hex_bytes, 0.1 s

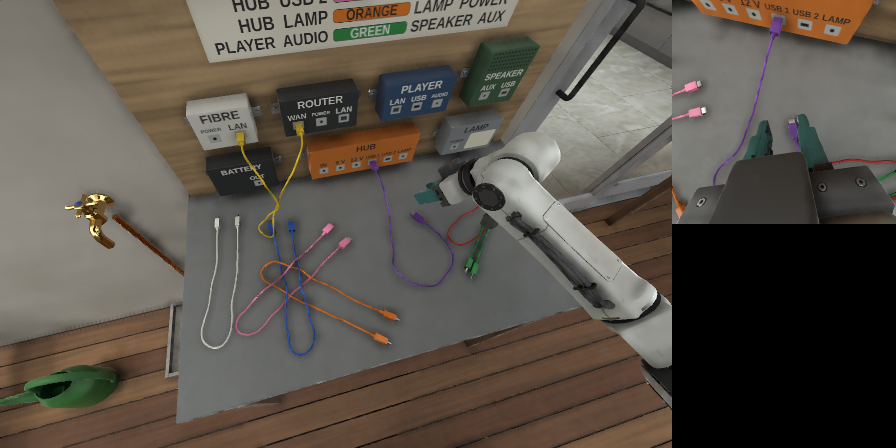R 212 488 402, -35 84 42, 76 0 65, 34. Base. Head -14 57. Camera 602, 0 84 54, 100 0 0

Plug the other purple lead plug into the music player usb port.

7A480F85E8188057D6A49800800800800800
